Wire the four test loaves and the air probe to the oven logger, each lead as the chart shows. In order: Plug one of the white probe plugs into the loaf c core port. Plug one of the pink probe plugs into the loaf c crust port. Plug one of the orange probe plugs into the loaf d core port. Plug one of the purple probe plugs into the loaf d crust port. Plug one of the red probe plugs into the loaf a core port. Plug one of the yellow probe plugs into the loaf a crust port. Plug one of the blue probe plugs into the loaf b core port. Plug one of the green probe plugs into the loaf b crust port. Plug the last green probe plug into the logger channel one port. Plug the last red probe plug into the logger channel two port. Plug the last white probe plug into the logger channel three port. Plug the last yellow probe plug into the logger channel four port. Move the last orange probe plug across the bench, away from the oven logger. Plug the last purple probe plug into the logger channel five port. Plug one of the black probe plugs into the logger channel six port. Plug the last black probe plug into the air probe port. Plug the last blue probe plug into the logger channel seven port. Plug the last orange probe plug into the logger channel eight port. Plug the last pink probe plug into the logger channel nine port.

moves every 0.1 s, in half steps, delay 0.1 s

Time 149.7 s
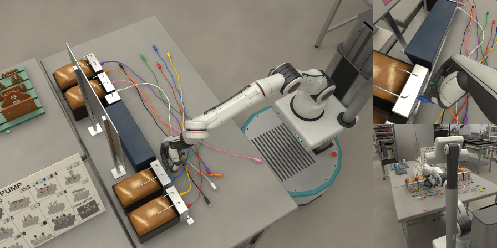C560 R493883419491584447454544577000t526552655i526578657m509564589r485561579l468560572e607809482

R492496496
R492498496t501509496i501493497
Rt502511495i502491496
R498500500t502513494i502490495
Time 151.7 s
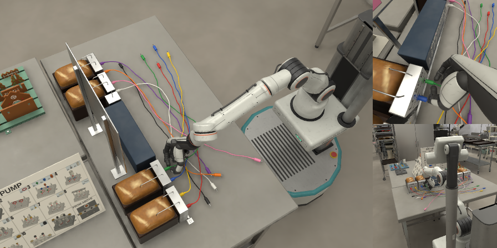C560 R495884420479581445459544580007t525546655i525588657m509561604r486557592l470556580e613802484

Rt500505500i500494500m500501502
hold
Rt500503500i501494500
Rt500502500i501494499
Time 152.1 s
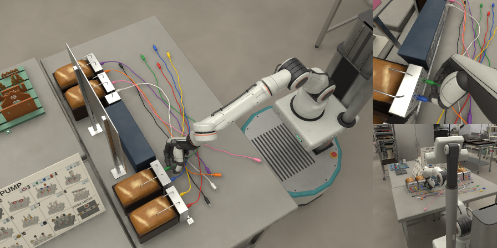C560 R495884420479581445459544580000t525550655i525583657m509562605r486557594l470555585e613802484

Rt500503500i501494500
Rt500499499i500499499
Rt500503498i500496497m500500498r500500498l500501499
Rt501507496i501492495m500499495r500500496l501500496
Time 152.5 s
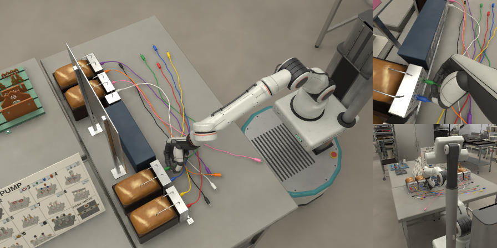C560 R495884420479581445459544580000t524551654i526578656m509562605r486557594l470555584e613802484

Rt502510496i502491495r500500496l501501496
Rt501506498i501494498m500500495r500500496l501501496
R498496500t501507497i501493497m500500495r500500496l501501496
R496496498t501508497m500500496r500501496
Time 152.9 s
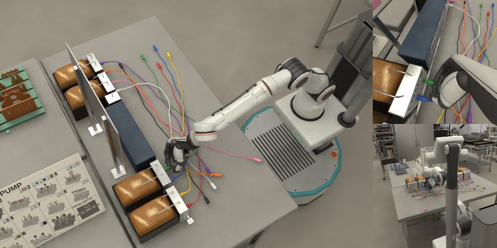C560 R495884420479581445459544580000t524553654i526576656m509562599r486557589l470556579e613802484

R492496496t502509496i502492496m500500496r500501496l500501497
R490496494i502491496m500501497
R488496494t502510496r500501498l500501498
R488494492i501490495m500501498r500502498
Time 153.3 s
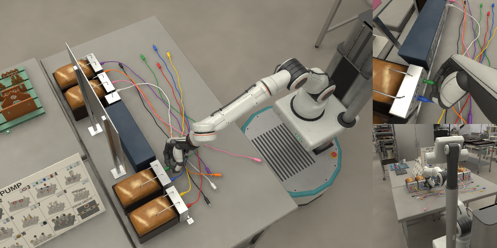C560 R495884419479581445459544580000t524553654i527577656m509562594r486557585l470557576e612803484

R488496492t502511495i502489494
R490496492t503512495i503488494m500501498r499502498l500501499
R494496494
R500496498t503513494i502487493r499501498l500501499
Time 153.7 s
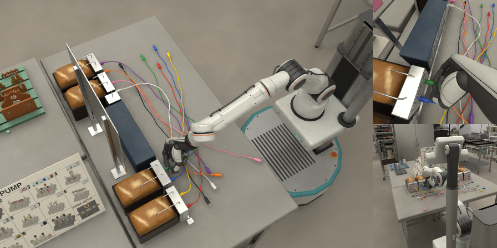C560 R494884419479581445459544580000t524553654i528577656m509563592r486560582l469559574e612804484

R502496498
R504496500t502515492i500485492m500500498r500501498l500500499
hold
hold
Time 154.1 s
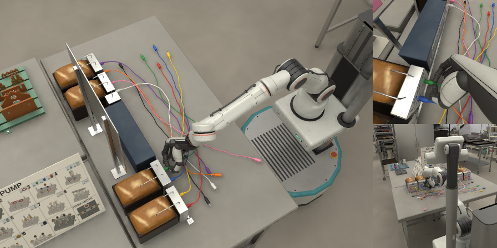C560 R494884419479581445459544580000t524554655i526576656m509564590r485561581l469559573e612803484

hold
Rt502513493i503488493m500500501
Rt501504497i501497497m500499506r500499502l502498503
R500498500t500495499i498508499m499499508r500497509l501497508
Rt499491500i497512500m499497512r500497512l501497510
